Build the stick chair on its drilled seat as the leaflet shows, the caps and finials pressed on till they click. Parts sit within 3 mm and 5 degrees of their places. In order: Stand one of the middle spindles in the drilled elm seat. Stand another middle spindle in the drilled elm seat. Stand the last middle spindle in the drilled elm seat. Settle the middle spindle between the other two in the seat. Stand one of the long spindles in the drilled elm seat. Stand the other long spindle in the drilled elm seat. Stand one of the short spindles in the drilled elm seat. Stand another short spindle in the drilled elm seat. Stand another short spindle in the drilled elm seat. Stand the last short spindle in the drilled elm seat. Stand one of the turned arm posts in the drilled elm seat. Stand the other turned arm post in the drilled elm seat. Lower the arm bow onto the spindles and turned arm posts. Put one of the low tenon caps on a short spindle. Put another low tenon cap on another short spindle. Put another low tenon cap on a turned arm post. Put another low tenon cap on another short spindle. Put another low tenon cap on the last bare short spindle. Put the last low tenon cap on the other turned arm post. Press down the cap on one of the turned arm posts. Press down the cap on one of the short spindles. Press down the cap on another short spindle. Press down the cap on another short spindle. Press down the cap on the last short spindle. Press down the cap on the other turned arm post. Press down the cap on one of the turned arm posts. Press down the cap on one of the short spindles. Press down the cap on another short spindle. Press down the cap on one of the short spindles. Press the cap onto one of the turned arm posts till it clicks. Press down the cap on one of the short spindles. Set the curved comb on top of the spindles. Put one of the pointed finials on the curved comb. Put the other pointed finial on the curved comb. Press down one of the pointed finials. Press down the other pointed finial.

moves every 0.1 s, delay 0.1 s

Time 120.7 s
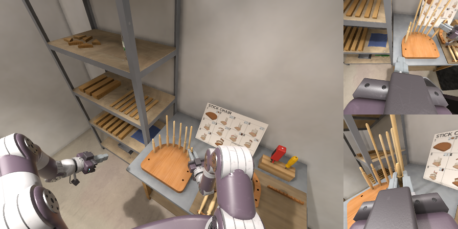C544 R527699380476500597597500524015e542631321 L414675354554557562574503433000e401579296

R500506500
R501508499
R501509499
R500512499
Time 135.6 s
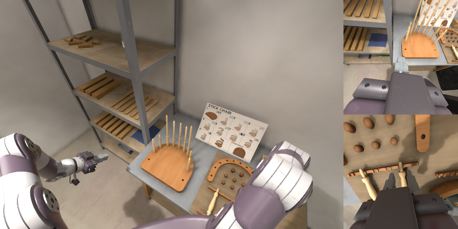C544 R591730311503600504584500446034e586604306 L414675355554557562574503433000e401579296

R499506496
hold
hold
hold
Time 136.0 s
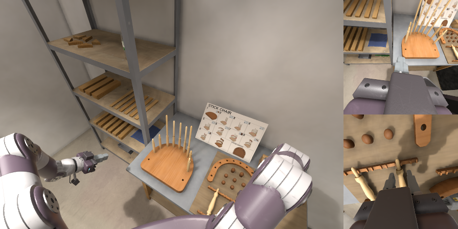C544 R590733309500600500584500445034e587607306 L414675354554557562574503433000e401579296

R498509500
R498518501
R499520501
R499516500
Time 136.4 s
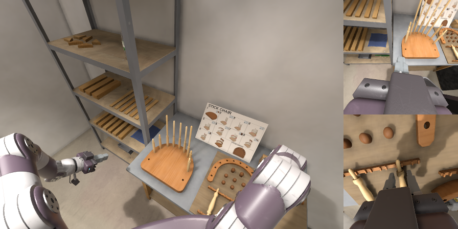C544 R590738310500600500584500445034e587611307 L414675355554557562574503433000e401579296

R499509498
hold
R500499499
hold
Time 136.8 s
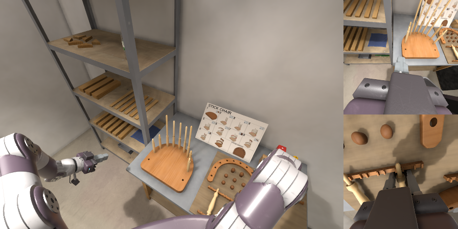C544 R589742309500600500584500445034e587615307 L414675354554557562574503433000e401579296

R500499500500500500466
hold
hold
hold
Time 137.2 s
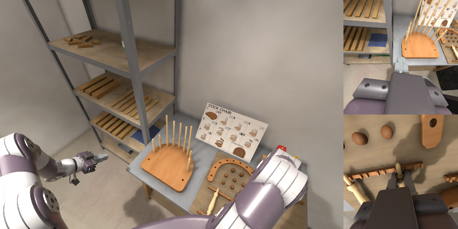C544 R589742310500600500584500445021e587615307 L414675355554557562574503433000e401579296

R500498499
R500491499
R499482500501499500500
R498470507502497498500
R496461515503496497500
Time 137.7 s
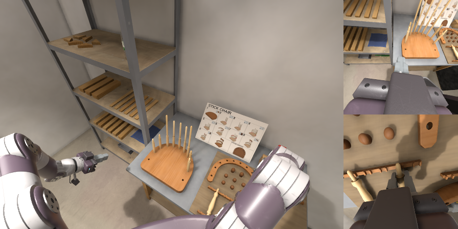C544 R589737310501600501584500446021e587611307 L414675354554557562574503433000e401579296

R492457524505493495500
R488457531507490494500
R484458533508489494500
R479460533510489494500
